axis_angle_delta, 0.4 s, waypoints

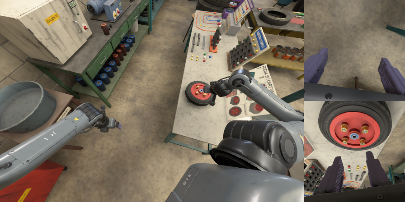R 203 -620 223, 23 -52 -82, 77 61 -17, 43. L 501 16 160, 0 -4 -100, -71 -71 3, 94. Base. Camera 205 -47 818, 33 -34 -88, -72 -69 0

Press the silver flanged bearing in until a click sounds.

done
